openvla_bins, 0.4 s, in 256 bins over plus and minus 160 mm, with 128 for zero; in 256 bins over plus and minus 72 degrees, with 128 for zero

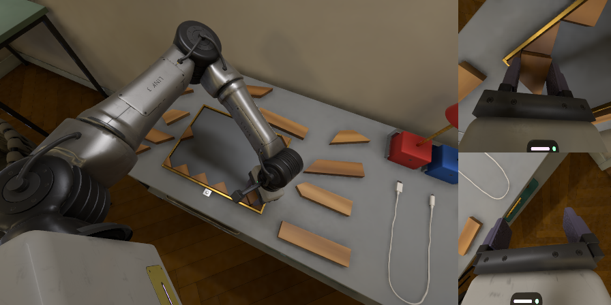R 427 430 328, 44 21 88, 42 81 -40, 94. L 82 123 616, -24 51 83, -33 -84 42, 48. Base. Head 56 63. Camera 651, 0 -45 -89

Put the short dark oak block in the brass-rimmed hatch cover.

128 128 128 128 128 128 255 128 130 132 128 128 128 103 128 128 128 128 128
